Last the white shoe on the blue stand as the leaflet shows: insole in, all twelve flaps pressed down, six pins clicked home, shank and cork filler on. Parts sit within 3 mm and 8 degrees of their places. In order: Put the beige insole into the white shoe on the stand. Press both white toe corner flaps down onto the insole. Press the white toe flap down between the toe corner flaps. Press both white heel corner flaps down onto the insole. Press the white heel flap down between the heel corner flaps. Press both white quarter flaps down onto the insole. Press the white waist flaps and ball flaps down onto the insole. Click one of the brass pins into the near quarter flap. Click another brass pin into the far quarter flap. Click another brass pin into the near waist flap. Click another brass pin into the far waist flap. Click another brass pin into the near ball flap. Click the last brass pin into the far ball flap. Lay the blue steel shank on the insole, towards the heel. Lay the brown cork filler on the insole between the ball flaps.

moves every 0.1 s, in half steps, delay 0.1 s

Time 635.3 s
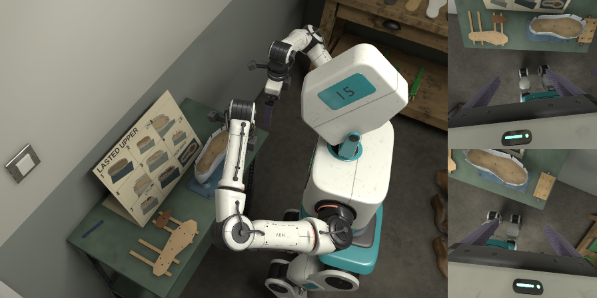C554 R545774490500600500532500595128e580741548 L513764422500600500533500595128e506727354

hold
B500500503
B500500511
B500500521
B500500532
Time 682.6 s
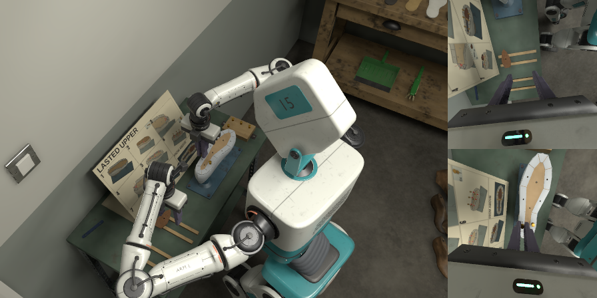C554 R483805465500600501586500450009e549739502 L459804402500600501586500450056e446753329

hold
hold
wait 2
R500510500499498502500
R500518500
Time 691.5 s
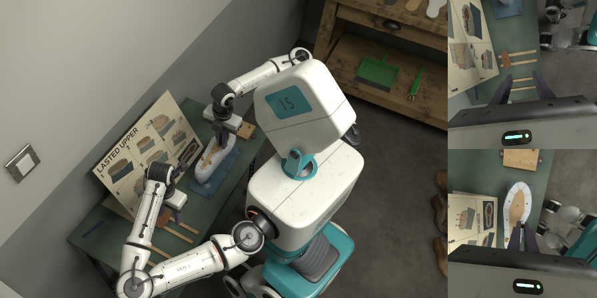C554 R502804475500600500587500450009e566738514 L459804402500600501586500450056e446754329

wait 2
R501510502
R501520502
R500522500
R500520500502500501500
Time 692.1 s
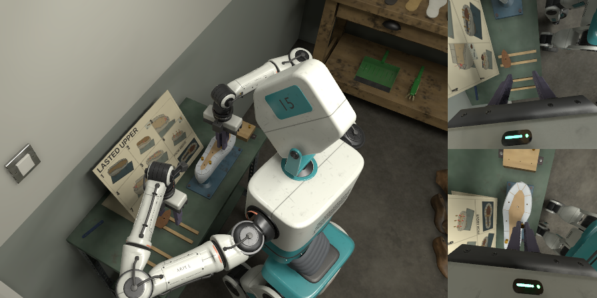C554 R502806475500600500587500450009e566740515 L459804402500600501586500450056e446754329

R500520500
R500522500
R500522500
R500522500
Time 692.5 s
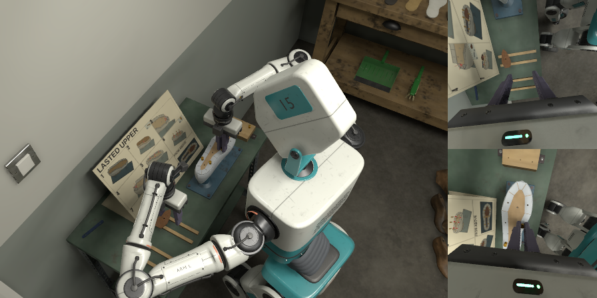C554 R502810475499600501587501450009e566741515 L459804402500600501586500450056e446754329

hold
hold
R500506500
R500502500499500498515
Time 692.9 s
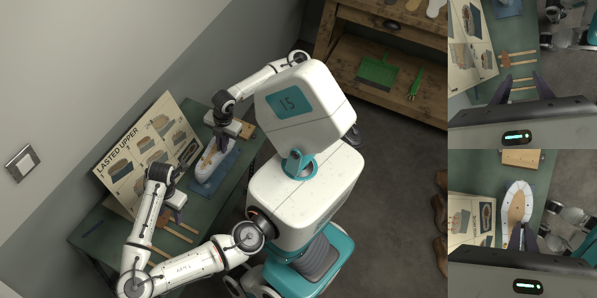C554 R502811475499600501587501450009e565742515 L459804402500600501586500450056e446754329

R500500500499500498512
R502500501500500500500
hold
hold
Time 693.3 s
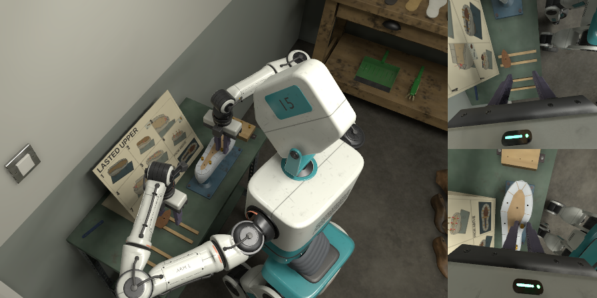C554 R502812475500600500587500450021e565742515 L459804402500600501586500450056e446754329

hold
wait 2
R502478507
R510458517
R528464544
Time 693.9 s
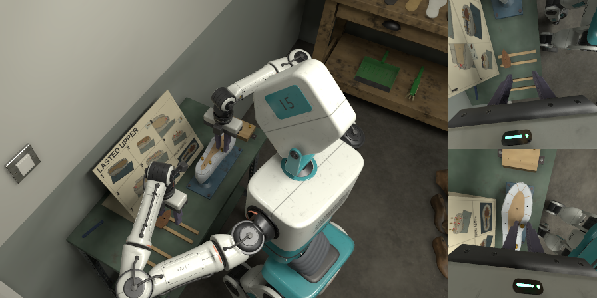C554 R503807477500600501587501450021e567740516 L459804402500600501586500450056e446754329

R547482574e569494528
R555492589
R557498589
R555502591
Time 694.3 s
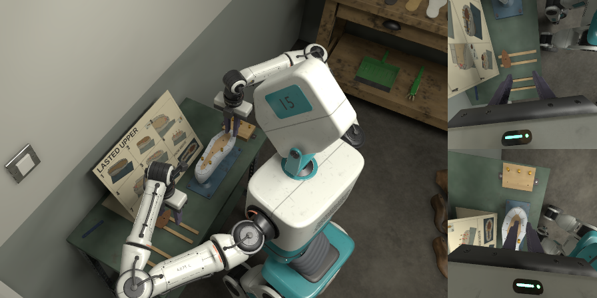C554 R512804492499600500587501450021e580740521 L459804402500600501586500450056e446753329

R555502591
R555510589
R554524584
R545550574
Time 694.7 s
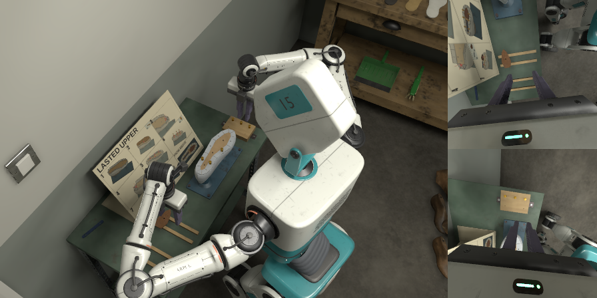C554 R526807514499600500587501450021e600746525 L459804402500600501586500450056e446753329

R536572561e538530504
R524586541e526528503
R513588522
R504570507
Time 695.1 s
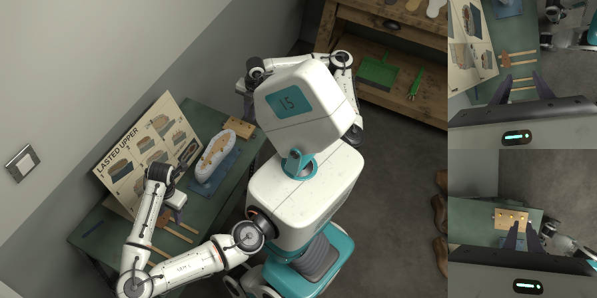C554 R531822524500600500587500450021e606751526 L459804402500600501586500450056e446753329

R499546502
R500522500
hold
hold
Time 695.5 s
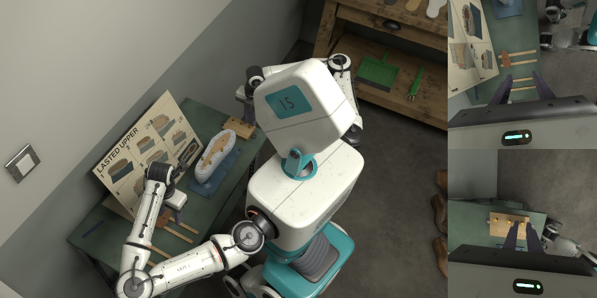C554 R532831524500600500587500450021e606755526 L459804402500600501586500450056e446753329

hold
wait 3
R498514499
R498526499
R498528499
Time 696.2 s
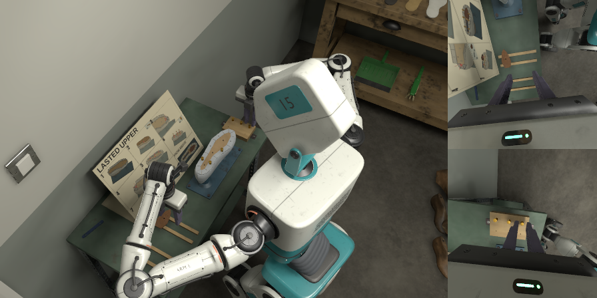C554 R531833524500600501587500450021e606756526 L459804402500600501586500450056e446753329

R498522499
R500514500
hold
hold
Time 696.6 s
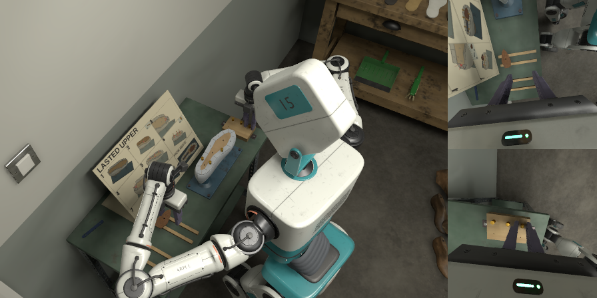C554 R531837524500600500587500450021e606758526 L459804402500600501586500450056e446753329

R500500500500500500479
hold
hold
hold
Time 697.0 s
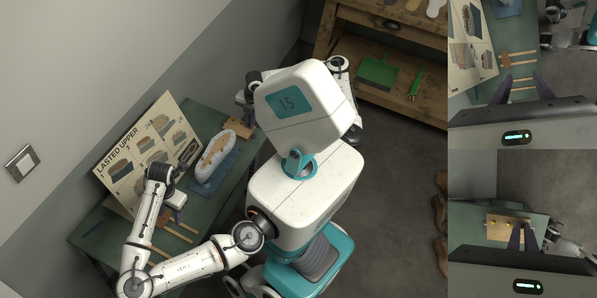C554 R531837524500600500587500450009e606758526 L459804402500600501586500450056e446753329

hold
hold
R500474500
R498444499
R497416497
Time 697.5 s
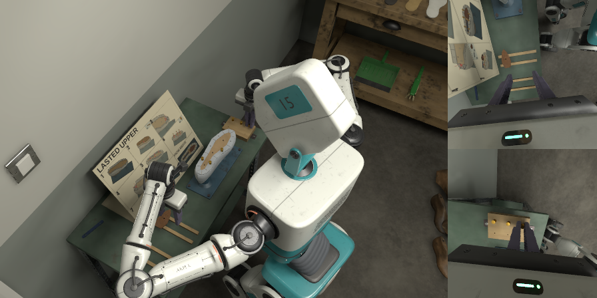C554 R531831524499600501587501450009e606756526 L459804402500600501586500450056e446753329

R494402492e493458496
R479400476e474454495
R465410460e456458495
R446434445e442464493
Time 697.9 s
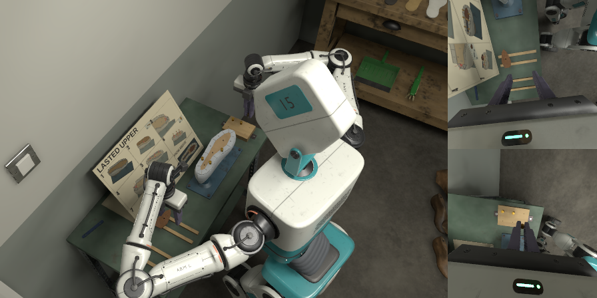C554 R528812521500600501587501450009e604749525 L459804402500600501586500450056e446753329

R433460431
R427480423
R426494421
R426500419
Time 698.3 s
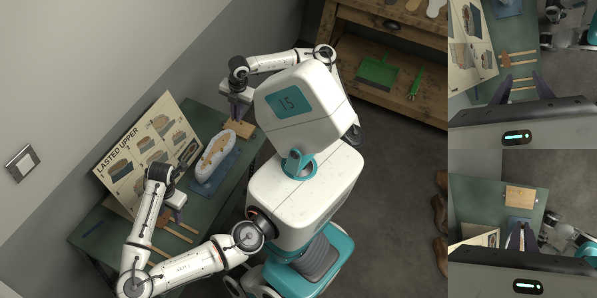C554 R513804505501600501587500450009e588742523 L459804402500600501586500450056e446754329

R424502420
R426502421e416490464
R430502426e422488459
R446500445
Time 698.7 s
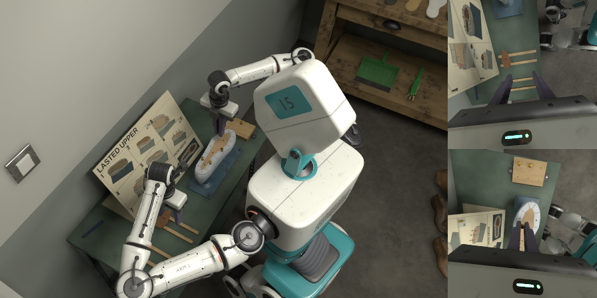C554 R495804486501600501587500450009e564740514 L459804402500600501586500450056e446754329

R466500464
R486500484
hold
R500500500
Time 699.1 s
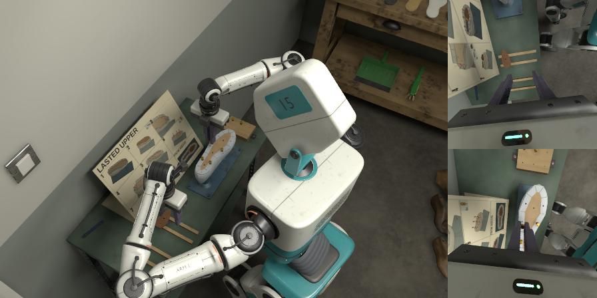C554 R491804481500600501587500450009e560739511 L459804402500600501586500450056e446754329

hold
hold
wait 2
R499510502
R499520502
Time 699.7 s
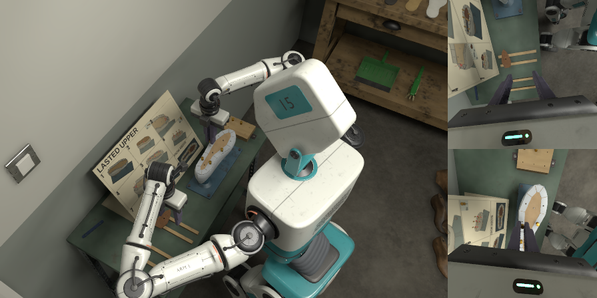C554 R491805481500600500587500450009e560740511 L459804402500600501586500450056e446754329

R499524502
R500520500
R500518500
R500520500
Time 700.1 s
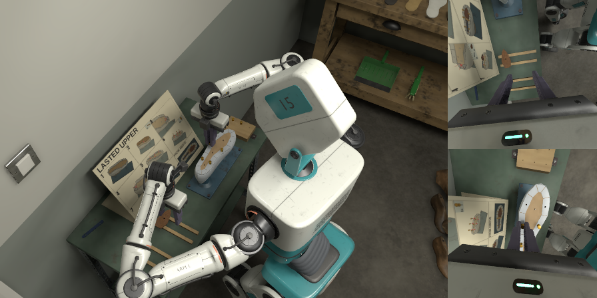C554 R491809481500600501587500450009e559742512 L459804402500600501586500450056e446754329

R500522500
R500522500
R500520500
hold
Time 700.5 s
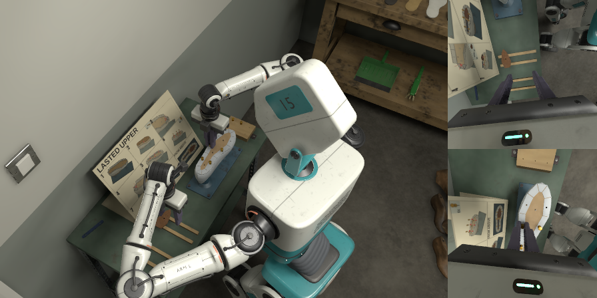C554 R491812481499600501587501450009e559743512 L459804402500600501586500450056e446754329

hold
R500506500
R500500500498498499514
R500500500498498499512
R500500500500500500500
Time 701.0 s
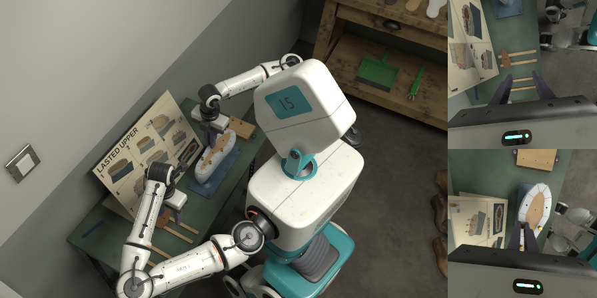C554 R491812481500600500587500451009e559743512 L459804402500600501586500450056e446754329

hold
hold
hold
hold
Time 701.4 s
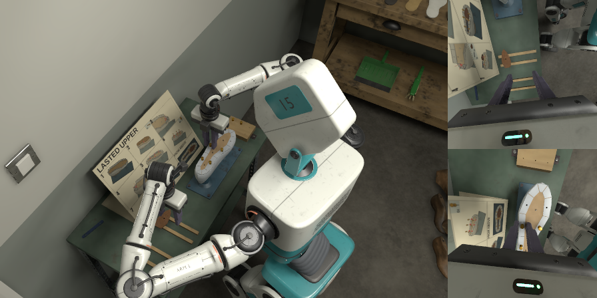C554 R491812481500600500587500450021e559743512 L459804402500600501586500450056e446754329

hold
R503478505
R510458517
R530464545
R549482573
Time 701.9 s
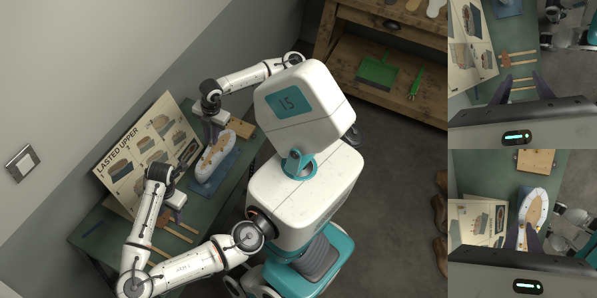C554 R492806484500600500587501451021e561741512 L459804402500600501586500450056e446754329

R560492588
R562498588
R560500588
R558504587e569504520
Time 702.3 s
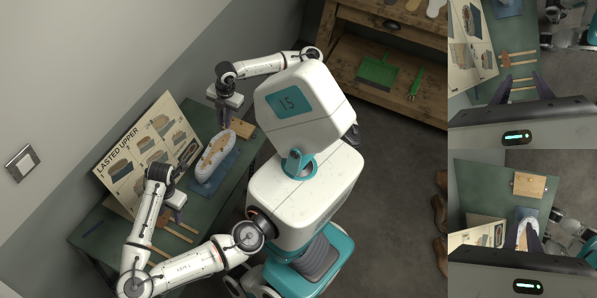C554 R507804505499600500587501451021e581743522 L459804402500600501586500450056e446754329

R558512587
R556524585
R549550575
R538570560
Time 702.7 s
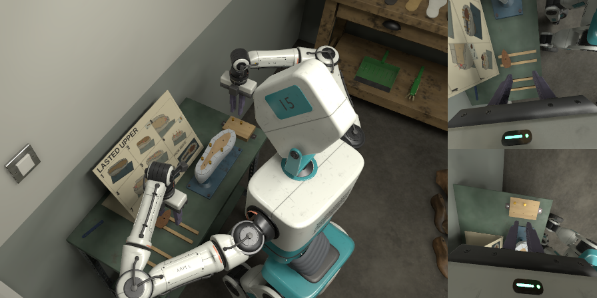C554 R519810523499600500587500451021e594747525 L459804402500600501586500450056e446754329

R525586538
R515590521
R506572508
R501546502
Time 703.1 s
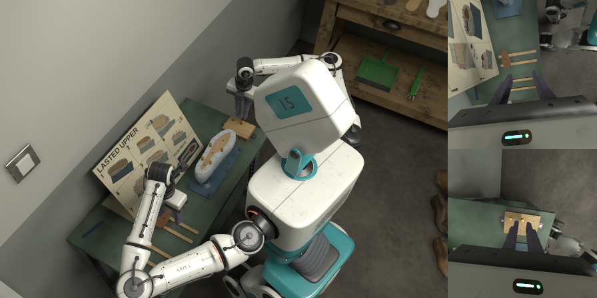C554 R523828529500600500587500451021e598755526 L459804402500600501586500450056e446754329

R498522499
hold
R500500500
hold
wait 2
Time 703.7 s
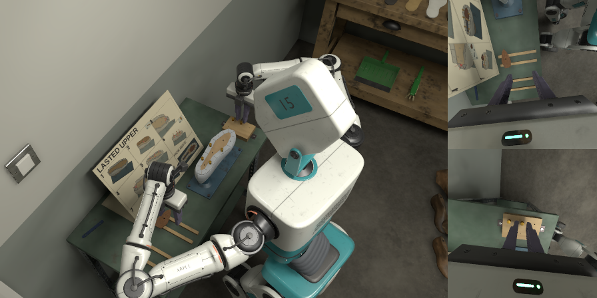C554 R523831529500600500587500450021e598756526 L459804402500600501586500450056e446754329

hold
R500512500
R500522500
R500526500
R499522502e498500499
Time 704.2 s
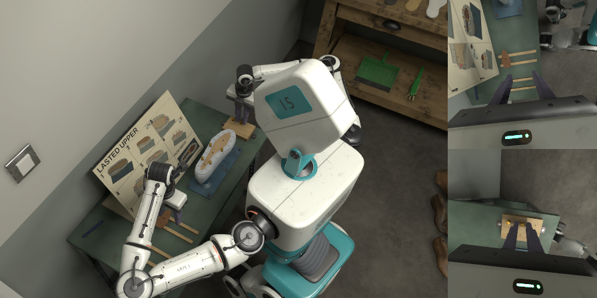C554 R523834529500600500587500450021e597757526 L459804402500600501586500450056e446754329

R499514502
hold
hold
R501500498500500500479
hold
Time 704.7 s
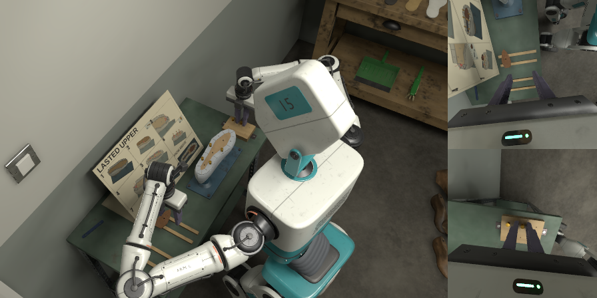C554 R522837529500600500587500450021e597757526 L459804402500600501586500450056e446754329

hold
hold
hold
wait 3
R502476501
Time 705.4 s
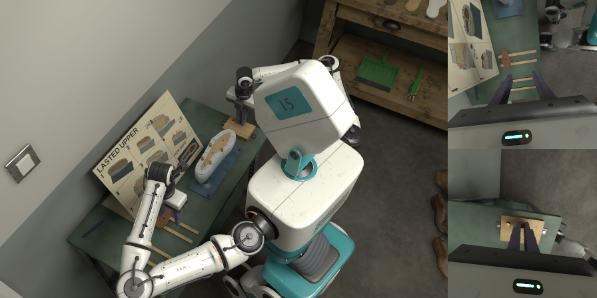C554 R522837529500600500587500450009e597757526 L459804402500600501586500450056e446754329

R500448500
R499420498
R498404491
R493402473
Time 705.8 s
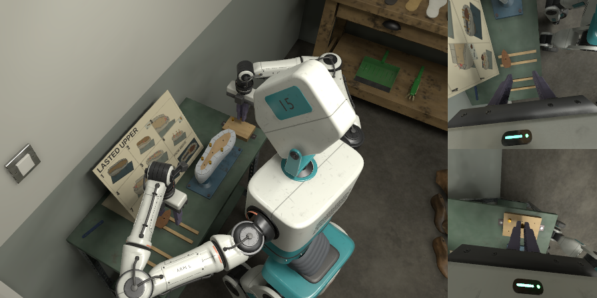C554 R522826529499600500587501450009e598753526 L459804402500600501586500450056e446754330

R485410455
R478432432
R475454413
R472476402e457476491
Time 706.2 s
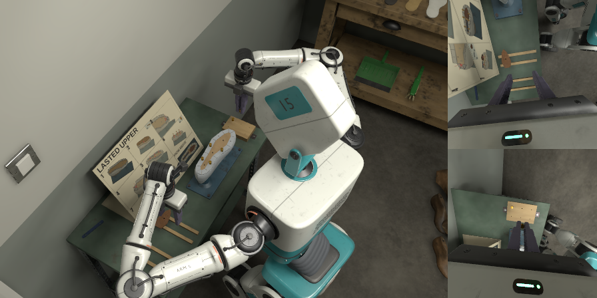C554 R519806517500600501587501450009e593744524 L459804402500600501586500450056e446754330

R469492399e451480489
R468500401e448482486
R472502408
R479500430
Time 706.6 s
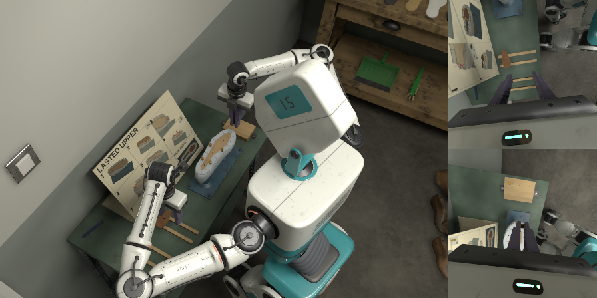C554 R513804498500600501587500450009e584741522 L459804402500600501586500450056e446753329

R487500455
R493502478
hold
R500500500
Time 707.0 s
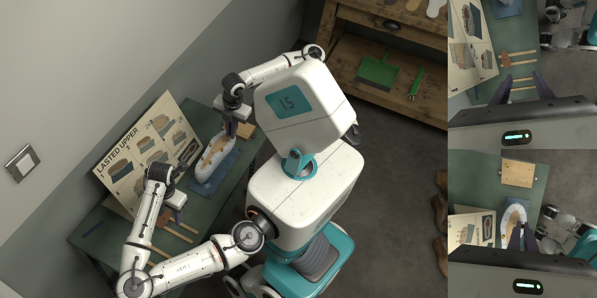C554 R510804487500600500587500450009e577739520 L459804402500600501586500450056e446753329

hold
hold
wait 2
R500510500500502500500
R501520502
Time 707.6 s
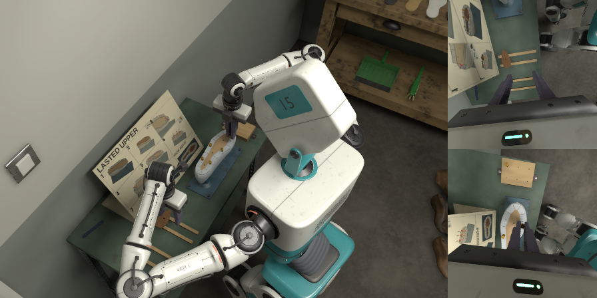C554 R510804487500600500587500450009e578740520 L459804402500600501586500450056e446753329

R501522502
R500520500
R500520500
R500520500
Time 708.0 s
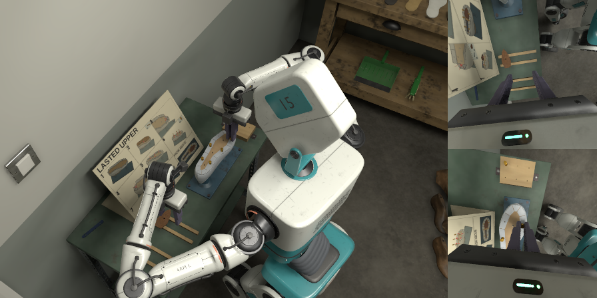C554 R510809487500600500586500450009e577742520 L459804402500600501586500450056e446753329

R500522500
R500522500
hold
hold
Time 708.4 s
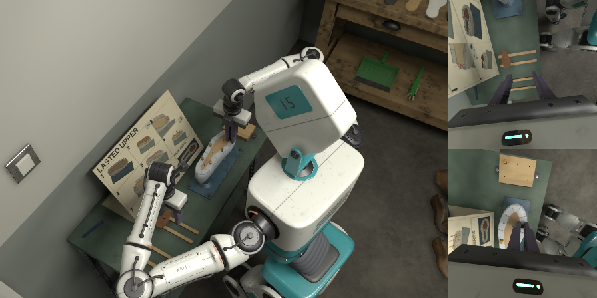C554 R510811487499600500586501450009e577743521 L459804402500600501586500450056e446753329

R502506501
R502502501501500498514
R500500500501500498512
hold
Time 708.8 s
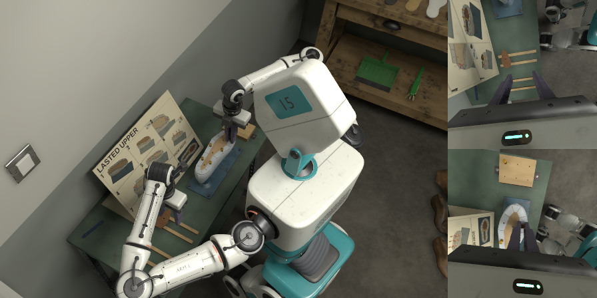C554 R510811487500600501586500450009e577743521 L459804402500600501586500450056e446753329

hold
hold
hold
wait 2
R502478507
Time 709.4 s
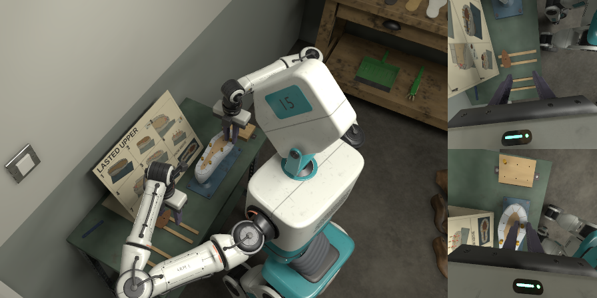C554 R510811487500600501586500450021e577743520 L459804402500600501586500450056e446753329

R503458521
R504462557
R508482589
R511494606
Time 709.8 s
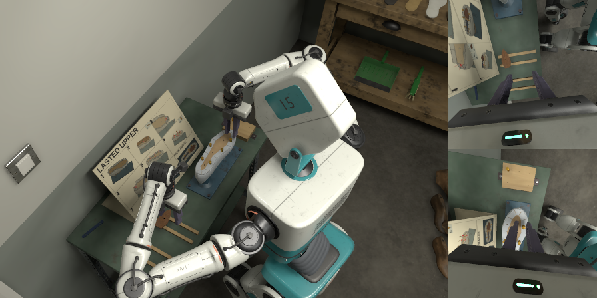C554 R511805495500600501586500450021e582742522 L459804402500600501586500450056e446753329

R511502608e535506509
R511510608500500500500
R510522604
R509548591
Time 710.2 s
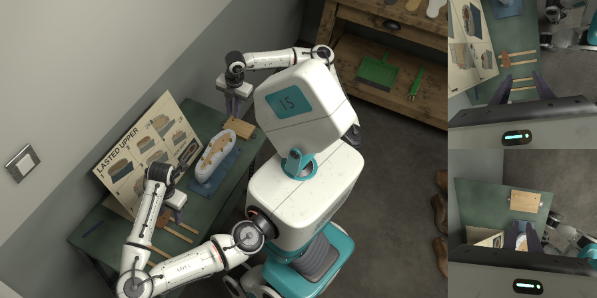C554 R513806519500600499586500450021e588745524 L459804402500600501586500450056e446753329

R506570574
R503586550
R501592527
R499574510
